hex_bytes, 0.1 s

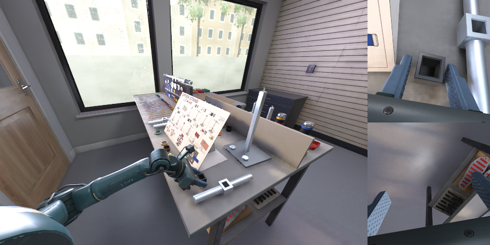R 407 143 43, 0 100 0, -94 0 33, 110. L 70 431 345, 71 67 21, 28 0 -96, 46. Base. Head 19 27. Camera 451, 0 45 89, 100 0 0

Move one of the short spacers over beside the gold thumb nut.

8008008008008008000007FE800804800800800F2F800800800800800
